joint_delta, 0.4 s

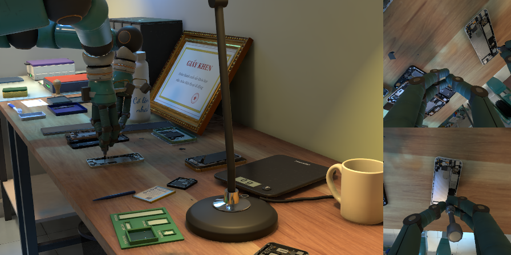R joints 122 50 -99 97 100 -70 153, 516 -84 59, 0 0 -100, 12 -99 0, 3, tips 0 -9 145, 12 9 146, -12 13 145. L joints 108 31 -73 51 -78 94 -95, 580 46 55, -29 -12 -95, -70 -65 29, 0, tips 0 6 145, 12 -4 146, -12 -3 146. Torso joints 382. Base. Camera 172 -1256 391, 43 87 -25, 90 -45 -2

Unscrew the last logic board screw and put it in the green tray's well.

R487501516503488492323497t500520489i500490495m500477489 L500500500499500500499500t500498499i500502499m500502500 B500500500
